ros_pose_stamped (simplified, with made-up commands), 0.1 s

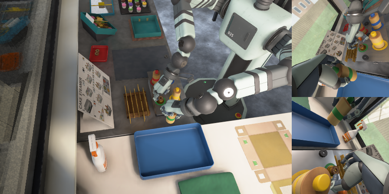R 578 20 116, 0 -1 -100, 99 17 0, 23, tips 14 14 90, 14 64 92, 6 37 62, -8 33 55. L 631 156 202, 0 0 -100, -47 88 0, 28, tips 12 -18 104, 20 -60 105, 5 -59 105, -9 -36 47. Base. Camera 968 436 929, -33 -46 -82, -84 54 4
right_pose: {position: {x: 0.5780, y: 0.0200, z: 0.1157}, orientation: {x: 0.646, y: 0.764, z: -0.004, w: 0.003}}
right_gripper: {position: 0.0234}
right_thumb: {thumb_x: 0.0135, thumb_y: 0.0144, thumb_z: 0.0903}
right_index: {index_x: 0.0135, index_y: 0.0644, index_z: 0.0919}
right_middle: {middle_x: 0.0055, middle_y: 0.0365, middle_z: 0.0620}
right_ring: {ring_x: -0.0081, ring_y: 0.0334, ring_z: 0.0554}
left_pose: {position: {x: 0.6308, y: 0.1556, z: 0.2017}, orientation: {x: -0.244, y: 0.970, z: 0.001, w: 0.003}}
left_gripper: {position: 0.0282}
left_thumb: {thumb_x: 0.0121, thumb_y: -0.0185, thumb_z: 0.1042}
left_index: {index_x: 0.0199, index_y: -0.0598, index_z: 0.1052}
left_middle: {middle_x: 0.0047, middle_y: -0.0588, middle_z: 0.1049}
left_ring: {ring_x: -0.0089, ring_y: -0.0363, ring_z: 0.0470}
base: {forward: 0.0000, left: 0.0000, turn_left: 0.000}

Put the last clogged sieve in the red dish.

right_pose: {position: {x: 0.5783, y: 0.0189, z: 0.1134}, orientation: {x: 0.645, y: 0.764, z: -0.003, w: 0.003}}
right_thumb: {thumb_x: 0.0137, thumb_y: 0.0144, thumb_z: 0.0901}
right_index: {index_x: 0.0136, index_y: 0.0645, index_z: 0.0918}
right_middle: {middle_x: 0.0056, middle_y: 0.0366, middle_z: 0.0619}
right_ring: {ring_x: -0.0081, ring_y: 0.0334, ring_z: 0.0555}
left_pose: {position: {x: 0.6308, y: 0.1556, z: 0.2019}, orientation: {x: -0.244, y: 0.970, z: 0.002, w: 0.003}}
left_gripper: {position: 0.0137}
left_thumb: {thumb_x: 0.0149, thumb_y: -0.0449, thumb_z: 0.0957}
left_index: {index_x: 0.0182, index_y: -0.0457, index_z: 0.1012}
left_middle: {middle_x: 0.0046, middle_y: -0.0475, middle_z: 0.1009}
left_ring: {ring_x: -0.0088, ring_y: -0.0355, ring_z: 0.0475}
